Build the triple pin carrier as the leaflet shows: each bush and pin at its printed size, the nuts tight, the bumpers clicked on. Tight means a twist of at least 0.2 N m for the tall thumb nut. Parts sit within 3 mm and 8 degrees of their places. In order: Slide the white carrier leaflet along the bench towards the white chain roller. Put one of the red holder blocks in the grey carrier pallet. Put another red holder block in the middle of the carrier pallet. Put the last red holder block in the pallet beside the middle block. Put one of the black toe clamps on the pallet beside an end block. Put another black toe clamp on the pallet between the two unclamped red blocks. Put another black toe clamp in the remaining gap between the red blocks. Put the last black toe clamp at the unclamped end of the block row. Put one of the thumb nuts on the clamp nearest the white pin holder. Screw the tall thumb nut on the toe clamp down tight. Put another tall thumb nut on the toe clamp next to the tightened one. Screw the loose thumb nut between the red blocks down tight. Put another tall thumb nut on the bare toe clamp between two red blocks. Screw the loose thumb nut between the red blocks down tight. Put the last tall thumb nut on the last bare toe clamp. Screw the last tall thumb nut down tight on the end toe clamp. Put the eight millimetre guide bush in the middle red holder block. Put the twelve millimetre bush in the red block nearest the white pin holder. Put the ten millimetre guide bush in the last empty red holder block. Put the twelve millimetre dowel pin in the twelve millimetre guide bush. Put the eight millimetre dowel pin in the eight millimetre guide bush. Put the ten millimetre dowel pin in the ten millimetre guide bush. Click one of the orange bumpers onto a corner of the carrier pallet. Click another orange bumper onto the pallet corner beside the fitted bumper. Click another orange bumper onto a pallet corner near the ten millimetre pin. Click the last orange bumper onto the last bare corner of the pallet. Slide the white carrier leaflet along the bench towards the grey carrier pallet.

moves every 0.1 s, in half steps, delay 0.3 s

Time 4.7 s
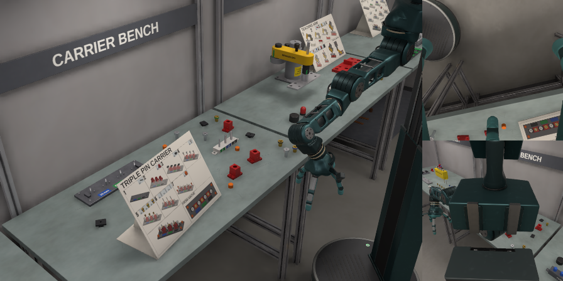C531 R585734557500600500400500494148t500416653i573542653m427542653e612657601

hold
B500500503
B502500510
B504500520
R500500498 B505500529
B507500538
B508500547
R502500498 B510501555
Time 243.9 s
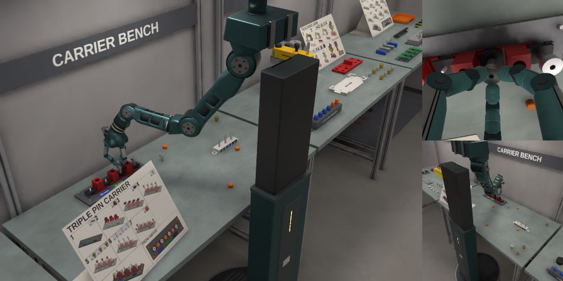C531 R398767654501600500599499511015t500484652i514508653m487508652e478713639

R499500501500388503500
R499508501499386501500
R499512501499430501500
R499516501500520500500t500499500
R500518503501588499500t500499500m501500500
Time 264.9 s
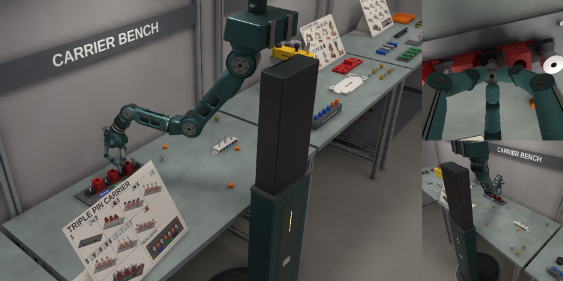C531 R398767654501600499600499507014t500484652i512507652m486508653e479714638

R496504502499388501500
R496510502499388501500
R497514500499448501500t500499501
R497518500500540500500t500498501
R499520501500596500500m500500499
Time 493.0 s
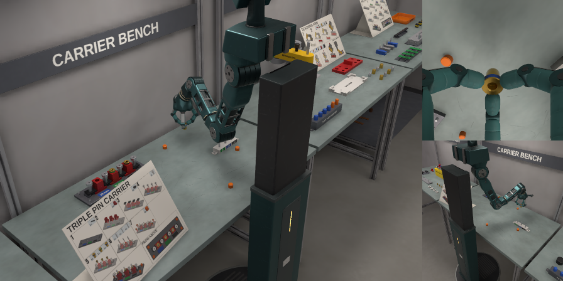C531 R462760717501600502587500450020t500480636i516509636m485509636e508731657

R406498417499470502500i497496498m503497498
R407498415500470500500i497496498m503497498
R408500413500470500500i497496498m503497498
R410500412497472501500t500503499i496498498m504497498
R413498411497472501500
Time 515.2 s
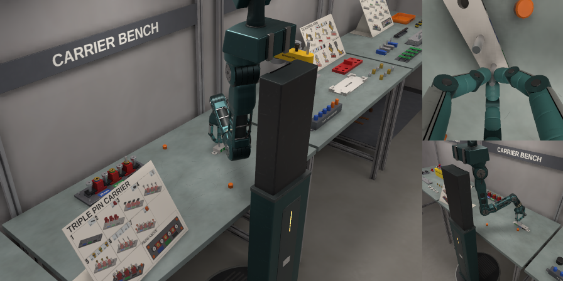C531 R505774710500600500495500400004t500489652i508505652m491505652e523738633

R500480500
R498454499
R486426492500496500500
R468408483500488500500
R442414468498480499500
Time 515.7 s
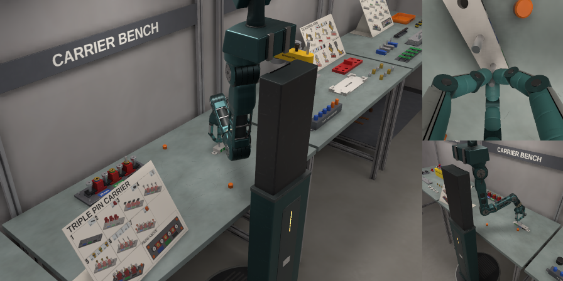C531 R505771710500600500495500400002t500490652i508505652m492505652e522738635

R417434454498472499500
R400462443498466499500
R392484437498460499500
R390496436497460501500
R390500436497460501500
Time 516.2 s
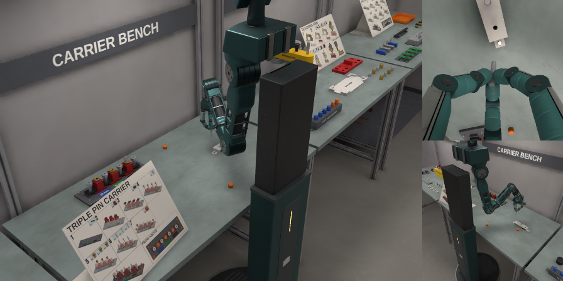C531 R493752703500600500509500400002t500490652i508505652m492505652e517737641

R387500438499462502500
R387500438499464502500
R388502436497466501500
R388502436497468501500
R388500436499470502500
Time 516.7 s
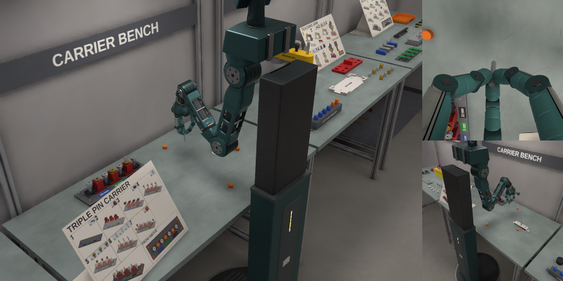C531 R463749686501600500544500410002t500490652i508505652m492505652e509736639

R388500436499472502500
R388500436499474502500
R390500436499478502500
R388500436499480504500
R387500438499480504500
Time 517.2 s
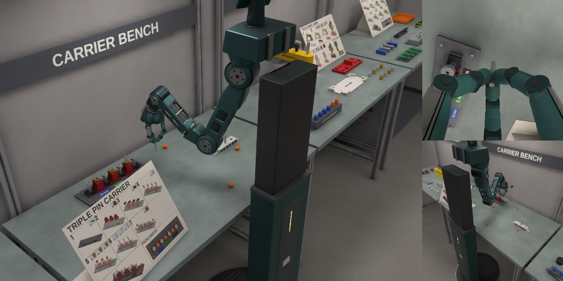C531 R433749669501600500568499427002t500490652i508505652m492505652e493731638

R395500441499484502500
R406504445499488502500
R428516458499490502500
R455526473499494502500
R477524487
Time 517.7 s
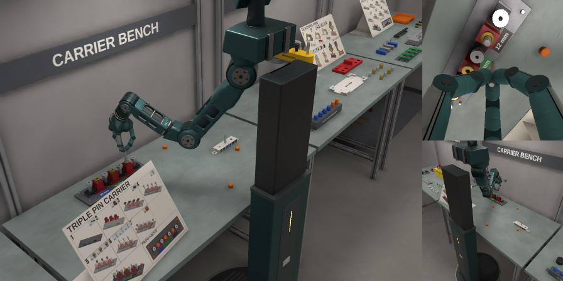C531 R403749652501600500581499441002t500490652i508505652m492505652e475722633

R493514495t500512493i486492491m514491491
hold
hold
hold
R501508503498498506500
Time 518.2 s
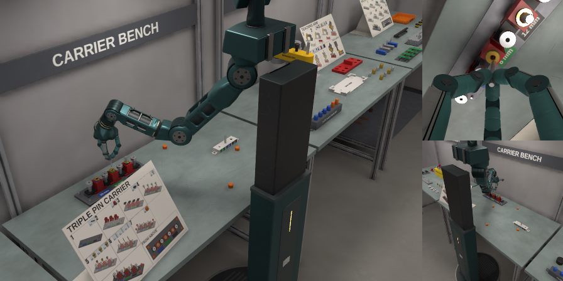C531 R391754645501600500583499445002t500490652i508505652m492505652e468717631

R503516503498498510500
R503516503499500508500
R502514501
R500514500
R500516500
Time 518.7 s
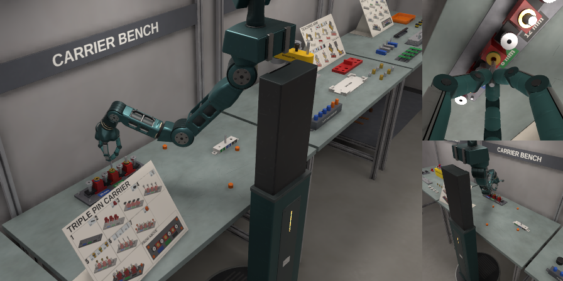C531 R392756646497600499584502446002t500490652i508505652m492505652e471719631

R500516500
R500518500
R500520500
R500520500
R500518500
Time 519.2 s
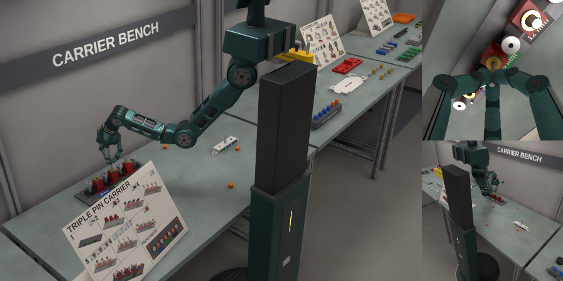C531 R392761646495600499584503445002t500490652i508505652m492505652e473720631

R500518500
R500514500
R500508500
R500504500
hold
